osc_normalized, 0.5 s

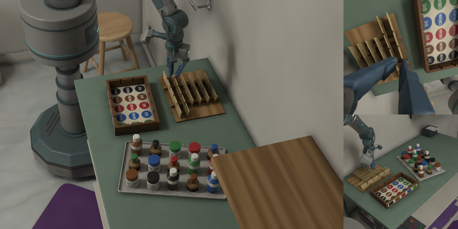R 610 -256 136, -1 0 -100, -100 6 1, 10. Base. Camera 953 -1712 1432, -16 68 -72, 96 26 4

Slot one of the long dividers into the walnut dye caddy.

[0.093, 0.035, -0.181, -0.006, 0.002, 0.542, 0.77, 0.000, 0.000, 0.000]
